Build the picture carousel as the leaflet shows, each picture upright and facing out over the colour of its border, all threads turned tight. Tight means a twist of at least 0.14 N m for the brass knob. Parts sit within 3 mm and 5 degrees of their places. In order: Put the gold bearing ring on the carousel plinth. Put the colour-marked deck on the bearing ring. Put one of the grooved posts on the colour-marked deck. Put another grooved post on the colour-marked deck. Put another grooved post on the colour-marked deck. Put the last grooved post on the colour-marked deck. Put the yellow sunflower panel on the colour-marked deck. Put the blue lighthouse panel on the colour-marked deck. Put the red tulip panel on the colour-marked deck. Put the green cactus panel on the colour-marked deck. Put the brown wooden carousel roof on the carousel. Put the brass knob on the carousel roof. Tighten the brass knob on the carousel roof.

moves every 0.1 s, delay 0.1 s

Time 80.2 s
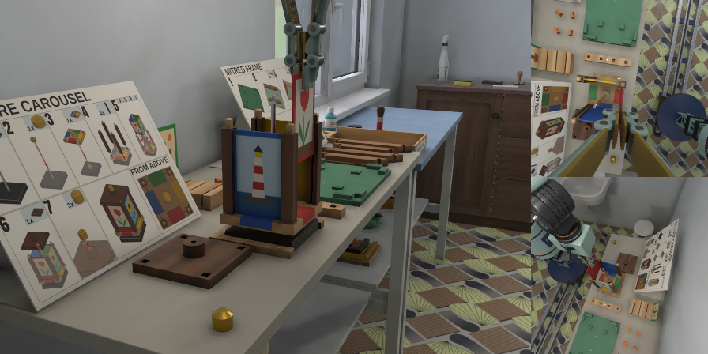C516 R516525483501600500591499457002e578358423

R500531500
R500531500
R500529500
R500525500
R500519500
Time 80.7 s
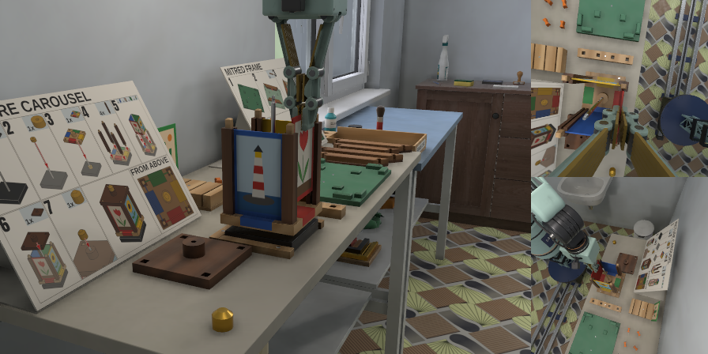C516 R516542483500600500591499457002e570365431

R501512499
R500508500
hold
R500501500
hold
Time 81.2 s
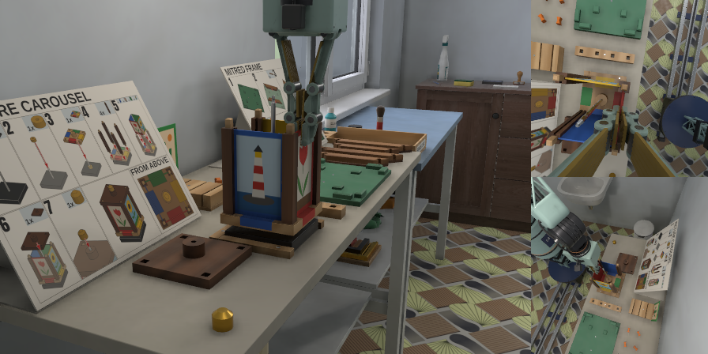C516 R516547483500600500591500458002e567368434

hold
R500500500500501500524
hold
R500500500500500500500
hold
hold
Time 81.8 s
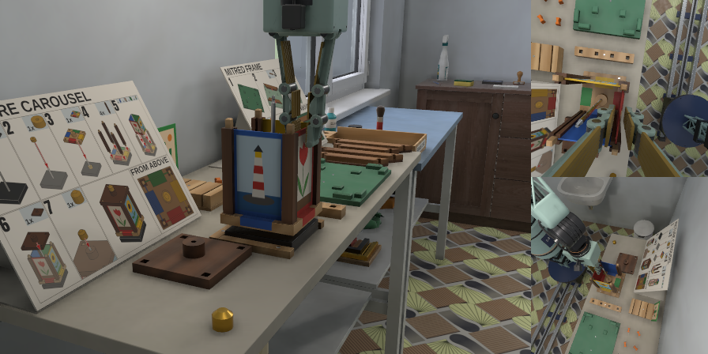C516 R516547483500600500590500457028e567368434

hold
R500499500
R500492500
R500484500
R503475501
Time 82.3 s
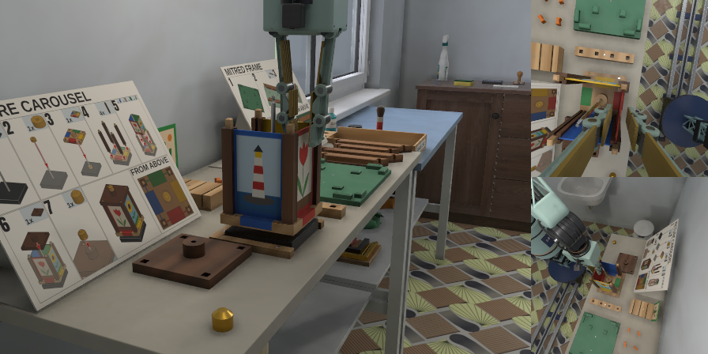C516 R516546483500600500590500457030e568367433

R505471505
R505474514
R500480525
R486488535
R471492540
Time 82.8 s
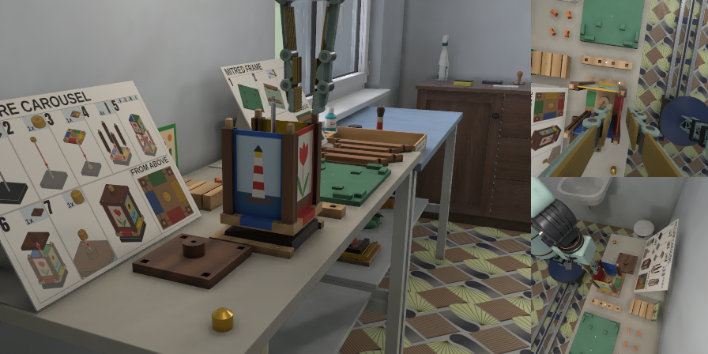C516 R517532489499600501590501457030e575362430

R459497542
R454498542
R452500541
R451502539
R450505539502500502500
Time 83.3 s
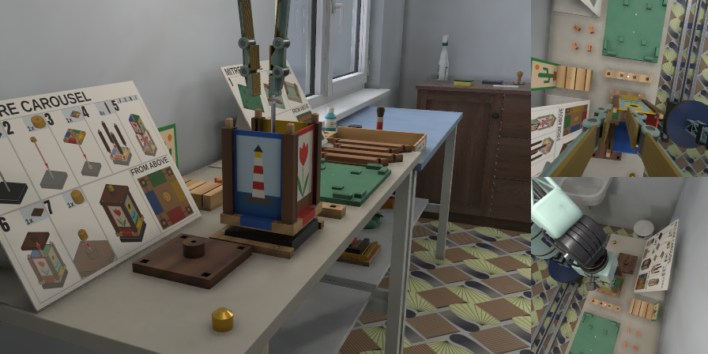C516 R497529510501600499590498457030e563375443

R449506537
R449509537
R449511536
R450516536502500503500
R451520535
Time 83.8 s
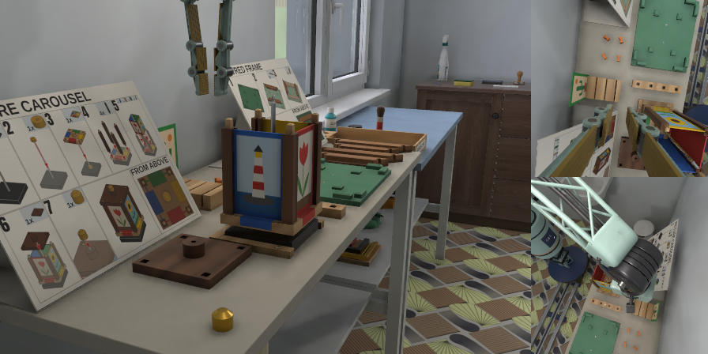C516 R473531528502600498590498457030e546398456

R454525533503500503500
R458530529
R468533521
R478536514
R489533507502500503500
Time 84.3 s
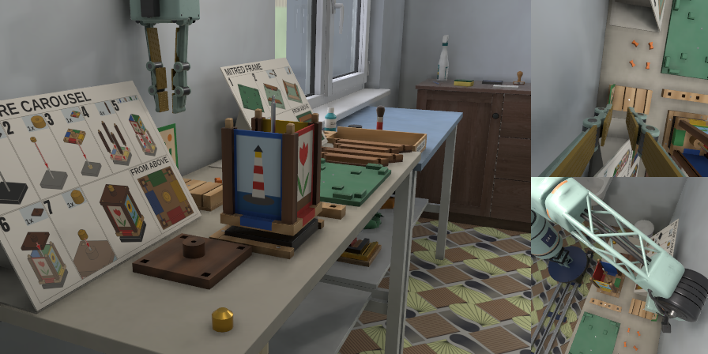C516 R448544545501600499590499457030e531429468

R496529503
R499522501
R499515500
R499508500
R500502500501500501500
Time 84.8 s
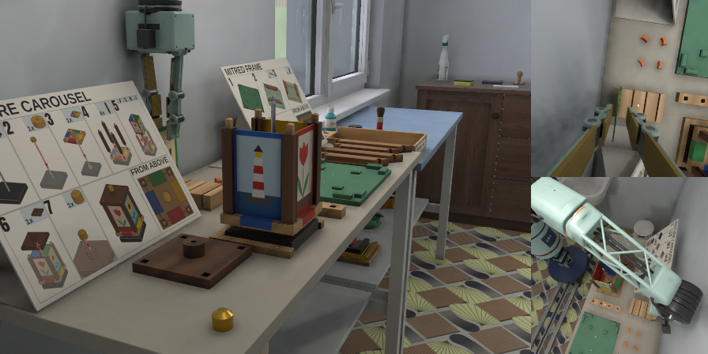C516 R446558547499600500590501457030e528436470

hold
hold
R500501500500500500470
hold
hold
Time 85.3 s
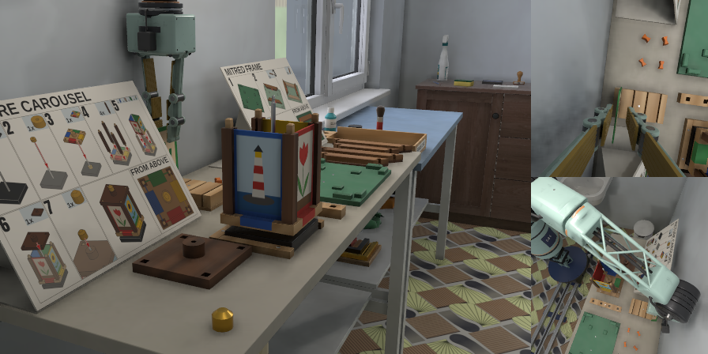C516 R446558547498600501590502457030e528435470

hold
hold
hold
R500498500
R500491500
R501482499
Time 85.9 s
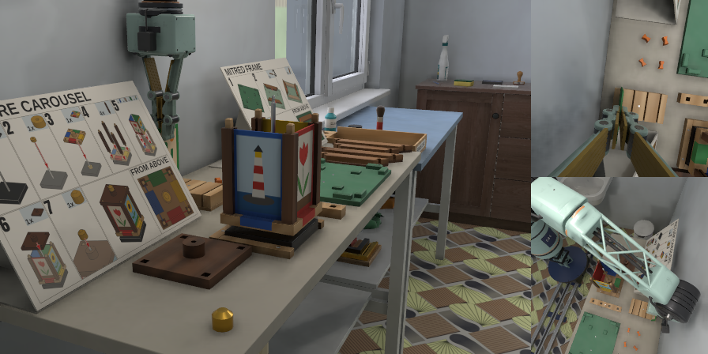C516 R446558547498600501590502457002e528435469

R502475499500498500500
R503472498500495500500
R510467494499484499500
R518462488499473499500
R524461484499465499500
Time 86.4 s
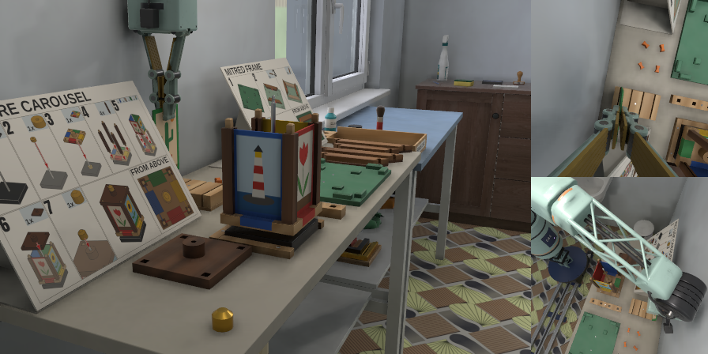C516 R448545546498600501595502468002e531426467

R525463483499461499500
R525465483499460498500
R526465482499460498500
R525467482499460498500
R525468481499459498500
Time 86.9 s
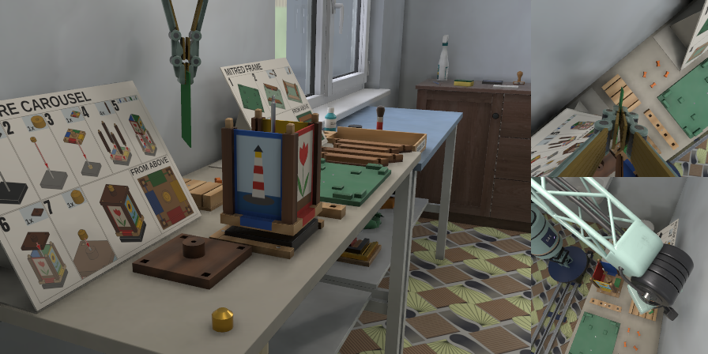C516 R461525537497600501593502537002e543402458

R524469479499459498500
R523469478499459498500
R521472476499459497500
R520475475499458497500
R519478473499458498500
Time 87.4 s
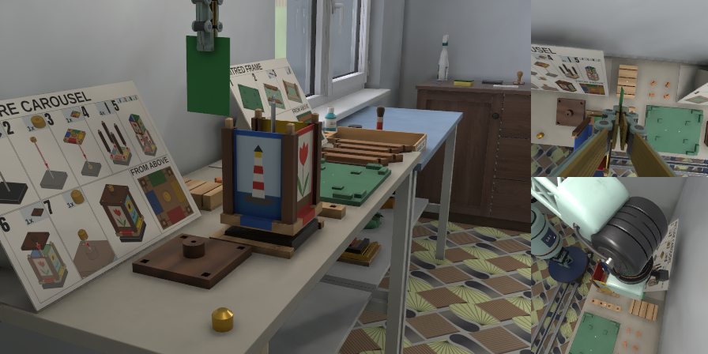C516 R472510527498600500547501588002e554384447

R518480472499458499500
R516483471499457499500
R515485470499457498500
R515488470499458498500
R515490471499459499500
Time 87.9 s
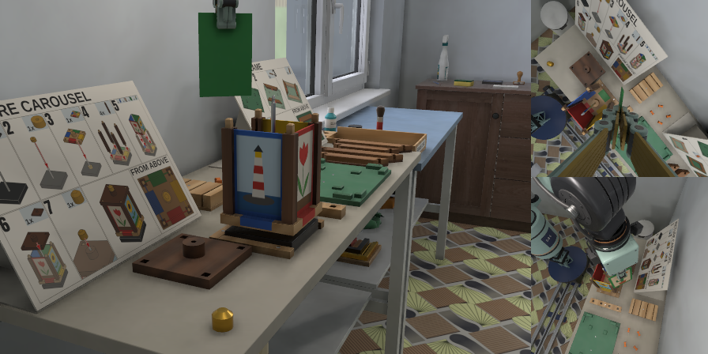C516 R483499510499600500462499592002e564370435

R514494474499462499500
R512499477499468499500
R508505482499475499500
R505511489499483499500
R503516495499491499500
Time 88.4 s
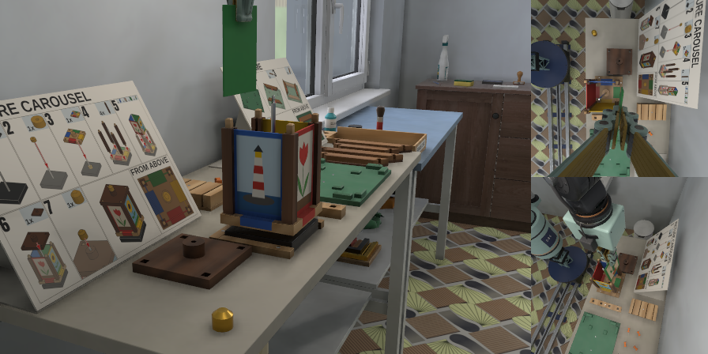C516 R489497497500600501414499550002e570362425

R501517498
R501512499
R500505500500500501500
hold
hold
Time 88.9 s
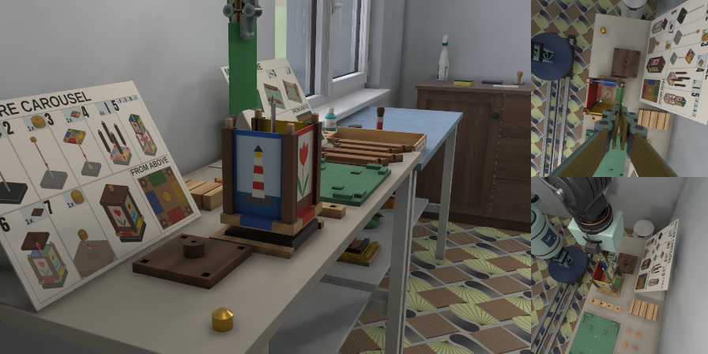C516 R490503495501600500410501543002e569364427

R500500500
R501501500
R501502501
R502503501
R501504501
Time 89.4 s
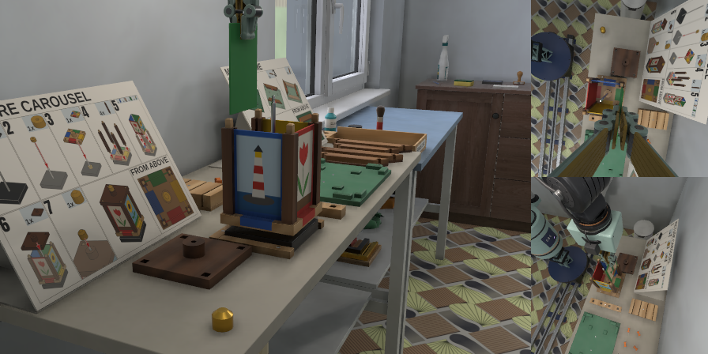C516 R491504495500600500410500543002e569363427

R500505500
R500506500
R500506500
R500505500
R500505500
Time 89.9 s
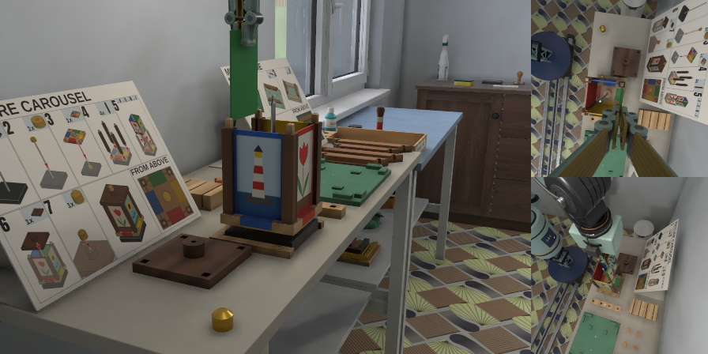C516 R491507496500600500410500543002e568364428

R500505500
R500506500
R500506500
R500505500
hold
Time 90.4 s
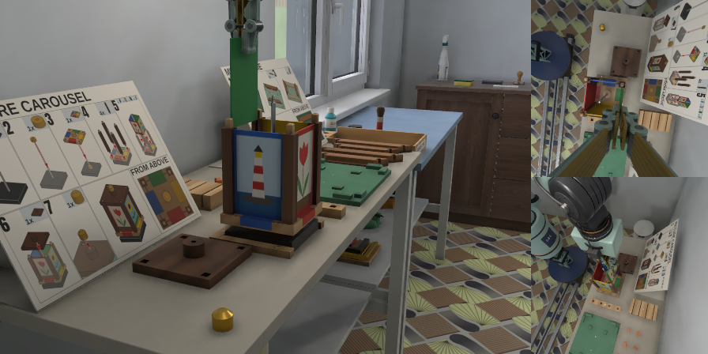C516 R491510496500600500410500543002e567365428

hold
hold
R500508500
R500516500
R500525500
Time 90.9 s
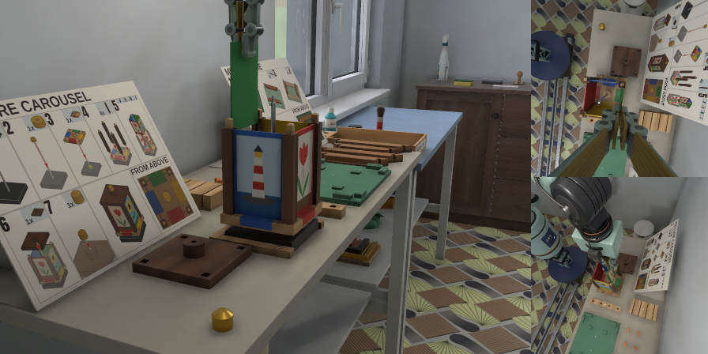C516 R491512496500600500410500543002e567366429

R500529500
R500532500
R500532500
R500531500
R500531500
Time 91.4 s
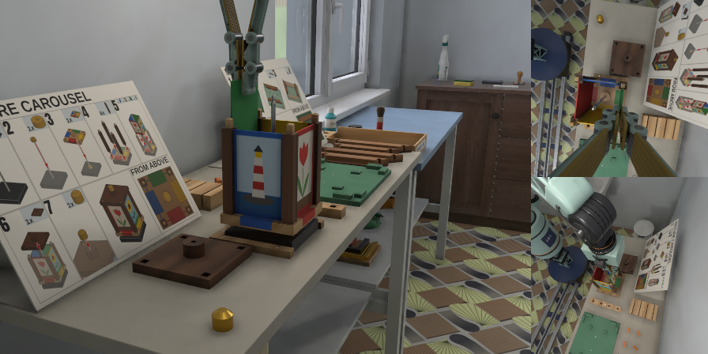C516 R491527496500600499410500543002e561371434

R500531500
R500530500
R501525499
R500519500
R500511500
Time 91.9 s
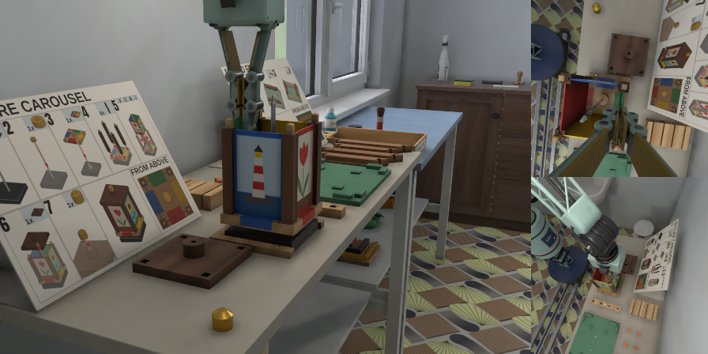C516 R491544496500600499410500543002e555378439

R500508500
hold
R500501500
hold
hold
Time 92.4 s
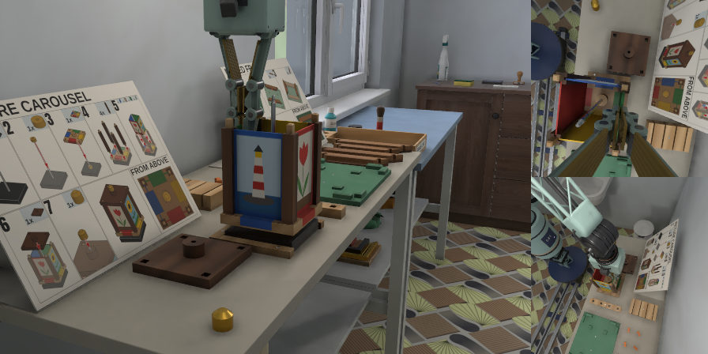C516 R491547496500600500410500543002e554379440

hold
R500500500500500500528
hold
hold
hold
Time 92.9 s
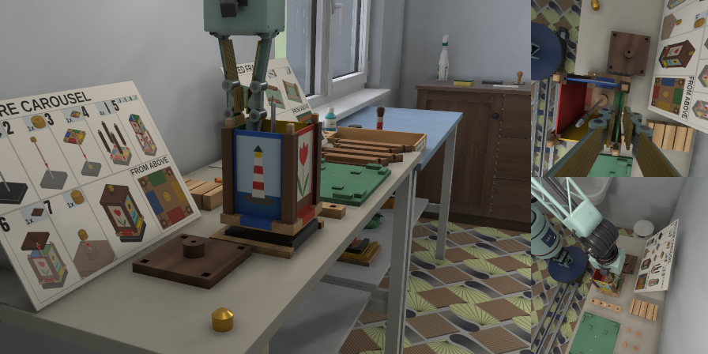C516 R491547496500600500410500543024e554379440

hold
hold
hold
R500493500
R500485500
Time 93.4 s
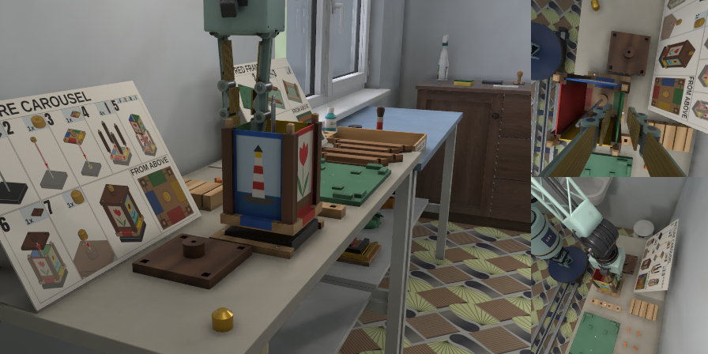C516 R491547496500600500410500543034e554379440

R497476499
R492472497500499500500
R478472491500496499500
R464477484500493499500
R456494476500492499500
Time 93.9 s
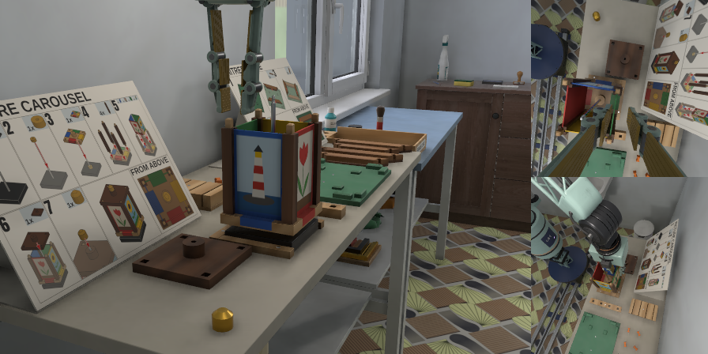C516 R485533493500600500408499539034e556375435

R458509468500491500500
R467527464500491500500
R477540462500491501500
R489549462499493501500
R499553464499495502500
